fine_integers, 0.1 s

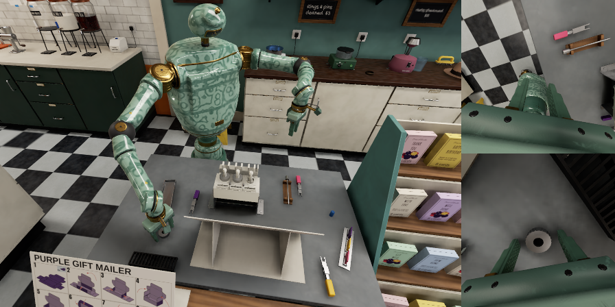R 465 -509 16, 0 2 -100, 26 -97 -2, 69. L 491 199 238, 0 -1 -100, 25 -97 0, 34. Base. Camera 1007 -582 858, -60 46 -66, 61 80 1
46453,-50899,1613,-30997,-4062,-3,6914,49123,19889,23754,31110,4007,-75,3397,0,0,0

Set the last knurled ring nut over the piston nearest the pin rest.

46473,-50914,1632,-31003,-4062,-9,3314,49141,19888,23737,31113,4002,-73,3397,14,-13,1
